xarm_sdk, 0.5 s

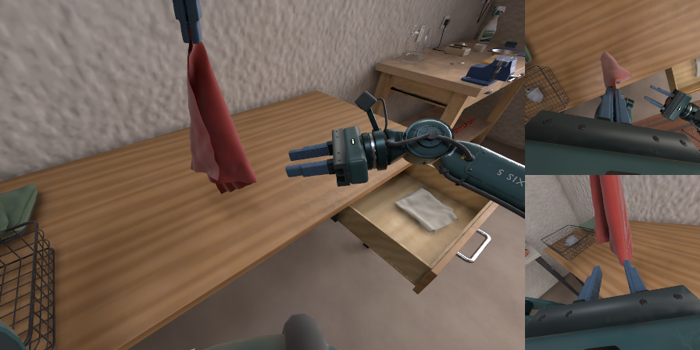R 465 4 1044, 5 94 -33, 100 -5 0, 40. L 479 171 1250, 14 7 -99, 12 -99 -5, 2. Base. Head 9 40. Camera 113 13 1306, 76 11 -65, 15 -99 0
right.set_servo_cartesian([465.1, 4.3, 1044.3, 179.2, -70.6, 87.7])
right.set_gripper_position(307)
left.set_servo_cartesian([478.9, 170.9, 1250.5, -177.2, -8.4, 6.7])
left.set_gripper_position(15)
base.move(0.0, 0.0, 0.0)
head.move(8.6, 40.2)

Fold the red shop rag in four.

right.set_servo_cartesian([458.8, -9.6, 1040.8, 178.7, -70.0, 83.5])
left.set_servo_cartesian([487.1, 173.0, 1250.6, -173.6, -10.3, -13.4])
left.set_gripper_position(3)
base.move(0.1, 0.1, 0.0)
head.move(8.5, 40.2)
